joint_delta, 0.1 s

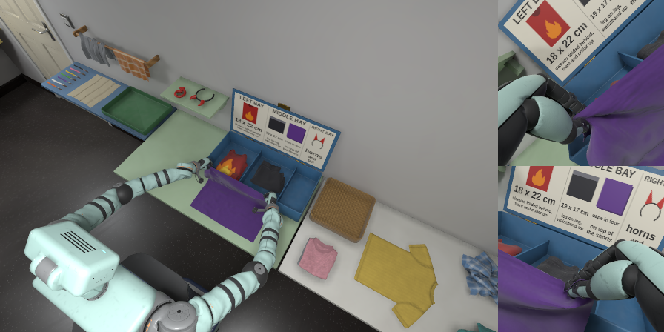R joints 55 32 -62 41 130 -14 -20, 675 -180 168, 25 53 -81, 96 -1 29, 0, tips 12 39 105, 19 41 105, 3 38 105. L joints 52 25 -49 53 29 -41 63, 678 160 169, 29 -8 -95, -96 1 -29, 0, tips 8 -41 102, 18 -42 104, 1 -45 105. Torso joints 403. Base. Camera 87 -422 1385, 48 28 -83, 51 -86 1

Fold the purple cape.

R486544445587474571530500t505533481i496477487m501490494 L454515515572448474542500t508477487i498517491m502510494 B500500500
